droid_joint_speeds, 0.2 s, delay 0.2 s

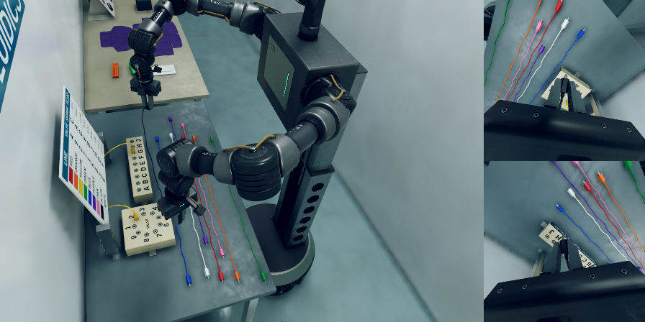R joints 101 34 -119 92 -64 8 90, 562 -284 239, 2 4 -100, -85 52 0, 14. L joints 101 38 -119 98 -64 6 83, 541 300 239, 2 -5 -100, 92 40 0, 14. Torso joints 919. Base. Camera 596 909 1155, -26 -63 -73, -95 30 8

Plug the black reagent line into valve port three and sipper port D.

[-0.16, -0.31, 0.15, -0.79, 0.44, 0.05, 0.34, 1.00, -0.13, -0.27, 0.10, -0.77, 0.48, 0.23, 0.21, 1.00, 0.010, 0.000, 0.000, 0.00]
